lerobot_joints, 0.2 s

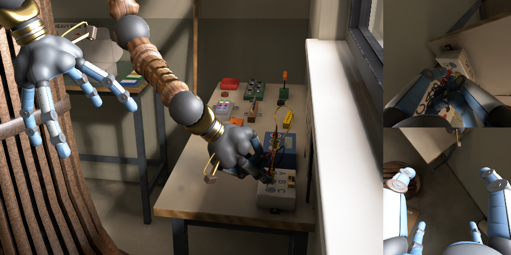R joints -15 -10 21 137 18 -111 65, 479 -227 1179, 27 21 -94, 49 -87 -5, 195, tips 0 -110 179, 109 0 179, 0 109 179, -109 0 179. L joints 4 15 -40 69 -35 -72 85, 717 140 941, 52 46 -72, -54 -47 -70, 0, tips 0 -26 137, 13 2 181, 0 24 96, -14 2 181. Torso joints 698. Camera 1108 -756 1507, -52 75 -40, 83 55 -4
{"right_j1.pos": -15.5, "right_j2.pos": -10.2, "right_j3.pos": 21.2, "right_j4.pos": 136.8, "right_j5.pos": 18.4, "right_j6.pos": -110.7, "right_j7.pos": 65.3, "right_grip.pos": 100, "right_thumb_x.pos": 0.0, "right_thumb_y.pos": -109.6, "right_thumb_z.pos": 178.9, "right_index_x.pos": 109.4, "right_index_y.pos": 0.0, "right_index_z.pos": 179.0, "right_middle_x.pos": 0.0, "right_middle_y.pos": 109.4, "right_middle_z.pos": 179.0, "right_ring_x.pos": -109.4, "right_ring_y.pos": 0.0, "right_ring_z.pos": 179.0, "left_j1.pos": 4.4, "left_j2.pos": 14.9, "left_j3.pos": -40.2, "left_j4.pos": 69.2, "left_j5.pos": -35.0, "left_j6.pos": -72.4, "left_j7.pos": 85.3, "left_grip.pos": 0, "left_thumb_x.pos": 0.0, "left_thumb_y.pos": -26.1, "left_thumb_z.pos": 137.4, "left_index_x.pos": 13.3, "left_index_y.pos": 1.7, "left_index_z.pos": 180.7, "left_middle_x.pos": 0.0, "left_middle_y.pos": 24.0, "left_middle_z.pos": 95.6, "left_ring_x.pos": -14.5, "left_ring_y.pos": 2.1, "left_ring_z.pos": 180.7, "t1.pos": 697.8}

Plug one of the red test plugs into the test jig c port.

{"right_j1.pos": -15.4, "right_j2.pos": -10.3, "right_j3.pos": 21.2, "right_j4.pos": 136.9, "right_j5.pos": 18.5, "right_j6.pos": -110.7, "right_j7.pos": 65.3, "right_grip.pos": 100, "right_thumb_x.pos": 0.0, "right_thumb_y.pos": -109.6, "right_thumb_z.pos": 178.9, "right_index_x.pos": 109.4, "right_index_y.pos": 0.0, "right_index_z.pos": 179.0, "right_middle_x.pos": 0.0, "right_middle_y.pos": 109.4, "right_middle_z.pos": 179.0, "right_ring_x.pos": -109.4, "right_ring_y.pos": 0.0, "right_ring_z.pos": 179.0, "left_j1.pos": 4.4, "left_j2.pos": 14.9, "left_j3.pos": -40.3, "left_j4.pos": 68.1, "left_j5.pos": -35.7, "left_j6.pos": -71.2, "left_j7.pos": 85.7, "left_grip.pos": 0, "left_thumb_x.pos": 0.0, "left_thumb_y.pos": -34.1, "left_thumb_z.pos": 121.6, "left_index_x.pos": 2.4, "left_index_y.pos": 2.2, "left_index_z.pos": 175.2, "left_middle_x.pos": 0.0, "left_middle_y.pos": 23.7, "left_middle_z.pos": 106.4, "left_ring_x.pos": -2.2, "left_ring_y.pos": 1.4, "left_ring_z.pos": 174.4, "t1.pos": 697.8}
